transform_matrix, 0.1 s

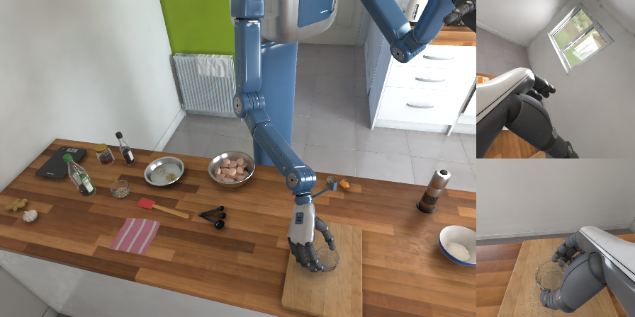R 837 -453 64, 54 27 -79, 43 -90 -1, 71, tips 22 19 176, 30 112 178, 6 111 177, -17 106 173, -39 108 155. L 788 26 698, 37 -91 -17, -89 -40 21, 136, tips 21 15 175, 30 -148 177, 6 -149 178, -18 -150 173, -40 -147 146. Camera 1198 -928 1064, -65 32 -68, 50 86 -7
right matrix: 0.718 0.433 0.545 0.837 0.341 -0.901 0.267 -0.453 0.607 -0.006 -0.795 0.064; gripper: 0.071; thumb: 0.022 0.019 0.176; index: 0.030 0.112 0.178; middle: 0.006 0.111 0.177; ring: -0.017 0.106 0.173; little: -0.039 0.108 0.155
left matrix: 0.260 -0.891 0.372 0.788 -0.070 -0.402 -0.913 0.026 0.963 0.211 -0.167 0.698; gripper: 0.136; thumb: 0.021 0.015 0.175; index: 0.030 -0.148 0.177; middle: 0.006 -0.149 0.178; ring: -0.018 -0.150 0.173; little: -0.040 -0.147 0.146

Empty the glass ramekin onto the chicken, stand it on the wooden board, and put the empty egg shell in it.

right matrix: 0.720 0.433 0.542 0.836 0.341 -0.901 0.268 -0.452 0.605 -0.008 -0.796 0.063; thumb: 0.022 0.018 0.176; index: 0.030 0.113 0.178; middle: 0.006 0.112 0.177; ring: -0.017 0.107 0.173; little: -0.039 0.109 0.155
left matrix: 0.259 -0.891 0.373 0.788 -0.070 -0.402 -0.913 0.026 0.963 0.210 -0.166 0.698
